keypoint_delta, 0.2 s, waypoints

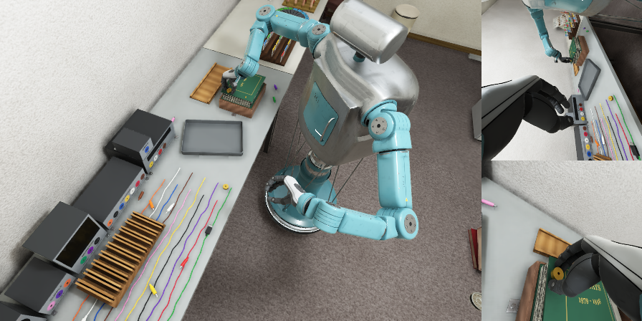R -5 982 1080, 0 100 0, -68 0 73, 27, tips 15 26 124, 24 68 125, 6 68 125. L 139 809 414, -67 73 12, 5 21 -98, 15, tips 15 -32 125, 24 -62 125, 6 -62 126. Base. Camera 1110, 4 83 55, 100 -5 0

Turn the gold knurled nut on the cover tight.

R502500500519501538480501465t500500500i501500501m500500500 L501501501499498499499498499t500500500i500500500m500500500 B500500500
